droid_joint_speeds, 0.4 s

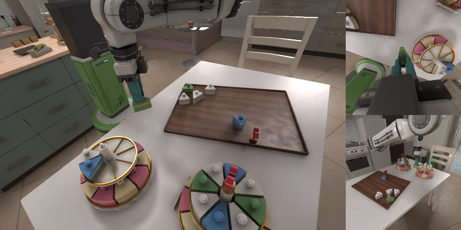R joints -22 72 98 129 -71 -95 -144, 542 -204 215, 0 0 -100, 59 -81 -1, 16. Torso joints 490. Base. Camera 894 -450 484, -50 56 -66, 80 60 -10

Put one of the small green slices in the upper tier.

[0.61, 0.08, -0.20, -0.30, -0.14, -0.02, 0.41, 0.87, 0.001, 0.000, 0.000, 0.000]
